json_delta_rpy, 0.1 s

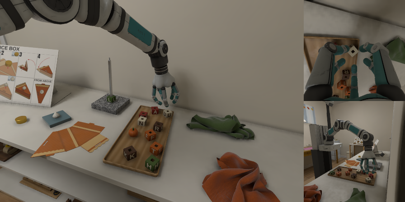R 725 -387 91, 11 -26 -96, -76 -65 9, 53, tips 0 -34 147, 33 -11 147, 20 28 147, -21 28 147, -33 -11 147. Base. Camera 34 -447 431, 87 17 -45, 23 -97 7

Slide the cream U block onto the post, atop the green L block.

{"arm": {"position": {"x": -2.2, "y": -3.5, "z": -7.6}, "grip": 0.34}}
